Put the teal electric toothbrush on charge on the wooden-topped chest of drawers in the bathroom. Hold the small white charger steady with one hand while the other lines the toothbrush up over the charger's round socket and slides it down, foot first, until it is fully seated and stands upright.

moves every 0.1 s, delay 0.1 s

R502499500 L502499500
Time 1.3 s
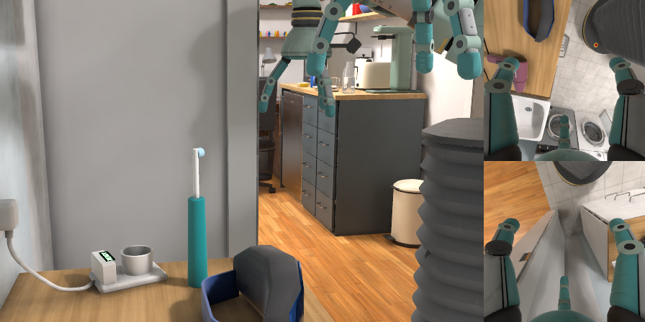C511 R531525513500600500445500417142t500418647i571541647m429541647e583467561 L540502384500600500555500583142t500582647i571459647m429459647e519457449

R502500500 L502500500
R502505500e499508499 L502504500e499508502
R501511501e499514499 L501511500e500515502
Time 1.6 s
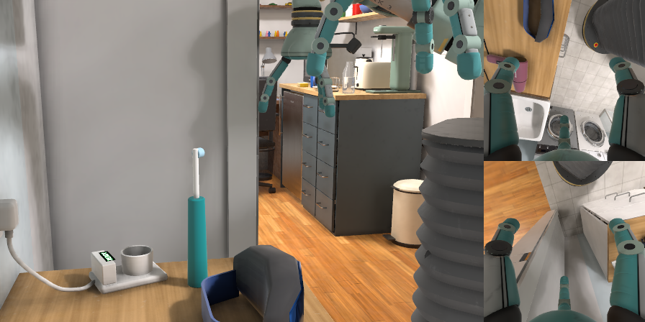C511 R531525513500600500445500417142t500418647i571541647m429541647e583467561 L540502384500600500555500583142t500582647i571459647m429459647e518458449

R501519501e499522499 L501518501e500522503
R501524501e499527500 L501524501e499528502
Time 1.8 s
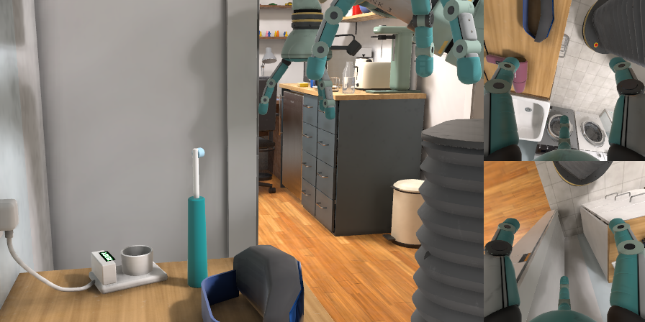C511 R531528513500600500445500417142t500418647i571541647m429541647e583470561 L540505384500600500555500583142t500582647i571459647m429459647e518461449

R502529500e498531501 L502529501e497532502
R502530500e498532501 L502530500e497533501
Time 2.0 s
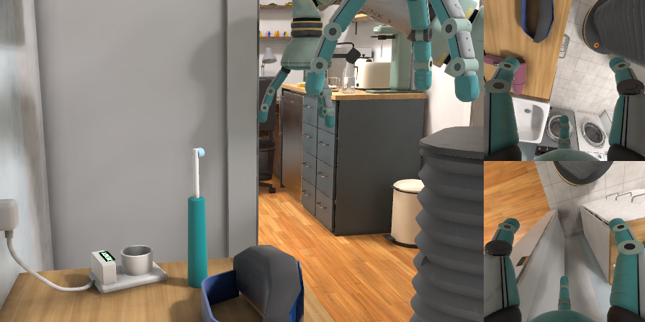C511 R531532513500600500445500417142t500418647i571541647m429541647e583475561 L540509385500600500555500583142t500582647i571459647m429459647e518466449

R502528500e498530500 L502528500e498531501
R502525500e499528499 L502525500e499529502
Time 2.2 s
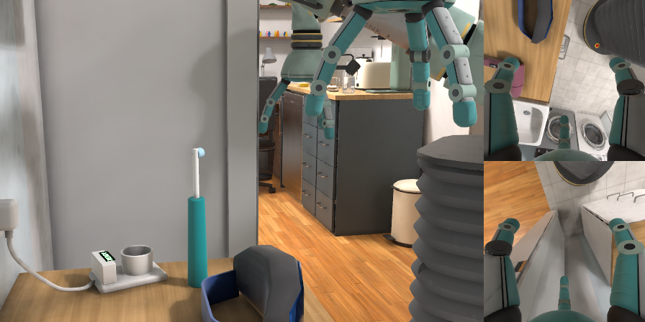C511 R531538513500600500445500417142t500418647i571541647m429541647e583480561 L540515385500600500555500583142t500582647i571459647m429459647e518471448

R502524500e499528499 L502525500e499528502
R502523500e499527499 L502523500e500527502
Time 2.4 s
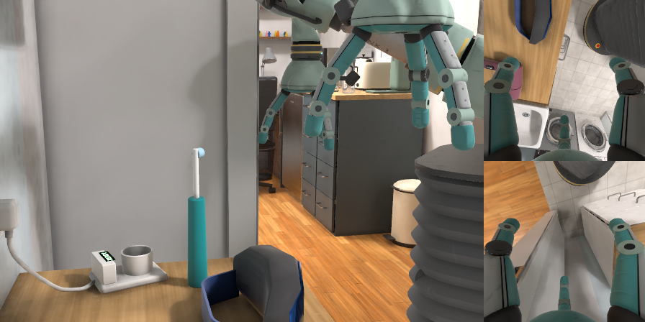C511 R531542513500600500445500417142t500418647i571541647m429541647e583484561 L540519385500600500555500583142t500582647i571459647m429459647e518475448

R501524500e499528499 L501524500e500528502
R501525501e499528499 L501524500e500528502
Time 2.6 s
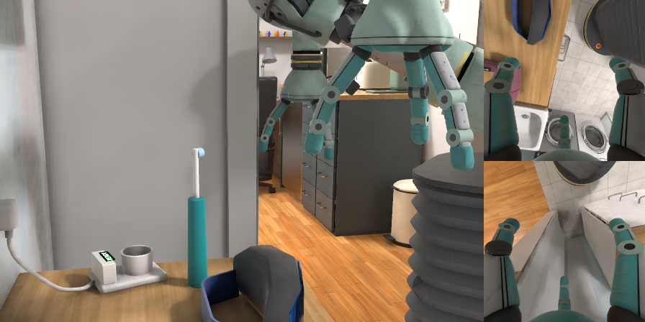C511 R531547513500600500445500417142t500418647i571541647m429541647e583489561 L540524384500600500555500583142t500582647i571459647m429459647e518480448

R501526500e499529499 L501525500e500529502
R502526500e499529500 L502526500e499530502
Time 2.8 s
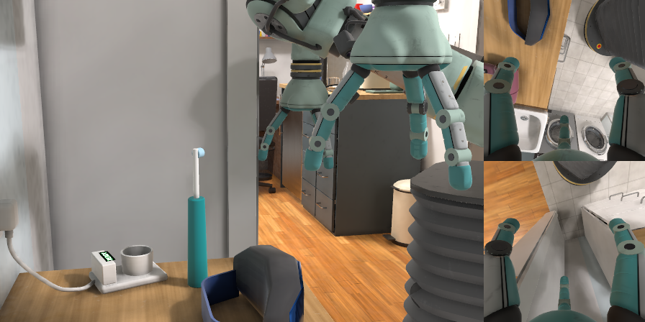C511 R531551513500600500445500417142t500418647i571541647m429541647e583493561 L540528384500600500555500583142t500582647i571459647m429459647e518484448

R502525500e499529500 L502525501e499529502
R502524500e499528500 L502524501e499528502
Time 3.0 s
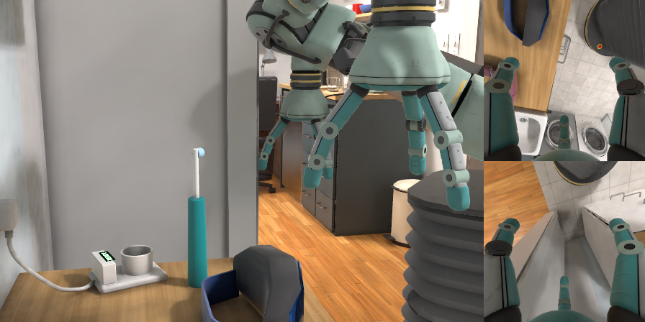C511 R531556513500600500445500417142t500418647i571541647m429541647e583498561 L540533384500600500555500583142t500582647i571459647m429459647e518489448

R501524501e499527499 L501523500e500527502
R501525501e499528499 L501525500e500528502
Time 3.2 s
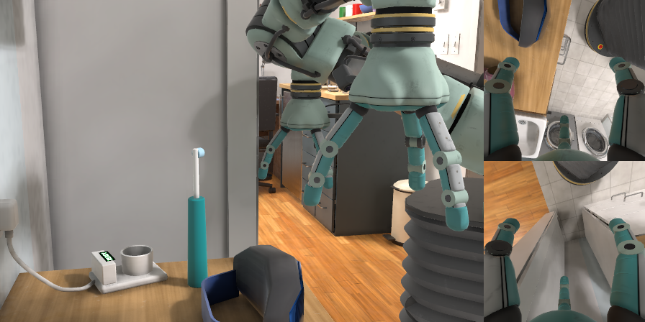C511 R531560513500600500445500417142t500418647i571541647m429541647e582502561 L540537385500600500555500583142t500582647i571459647m429459647e518493449

R501525501e499528499 L501525500e500529502
R501523500e499527499 L502523500e501527502
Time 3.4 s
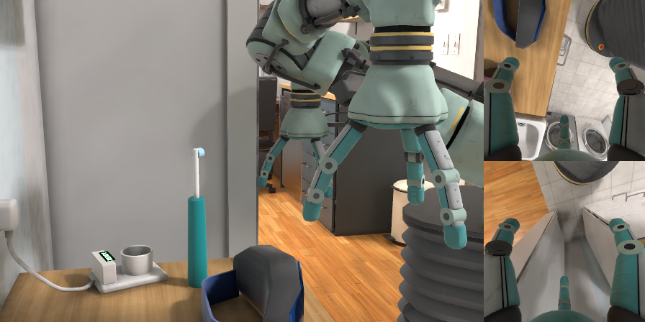C511 R531565513500600500445500417142t500418647i571541647m429541647e583507561 L540542384500600500555500583142t500582647i571459647m429459647e518498449

R502517500e500523498 L502517500e502523503
R502510500 L502510500
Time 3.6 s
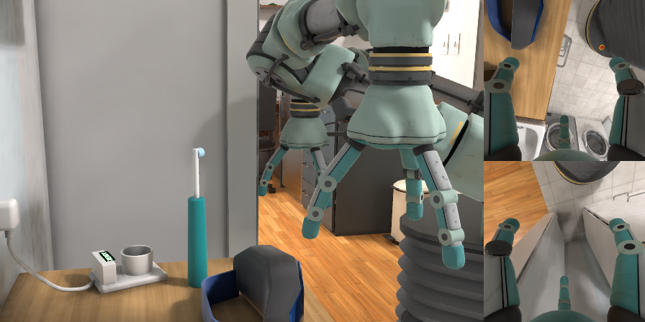C511 R531569513500600500445500417142t500418647i571541647m429541647e583511561 L540546384500600500555500583142t500582647i571459647m429459647e518502449

hold
hold
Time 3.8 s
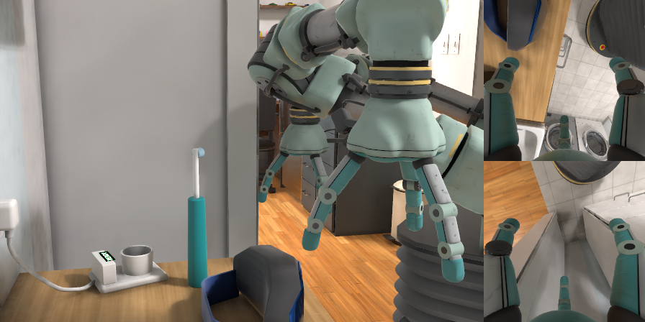C511 R531571513500600500445500417142t500418647i571541647m429541647e583513561 L540548384500600500555500583142t500582647i571459647m429459647e519503449

hold
hold
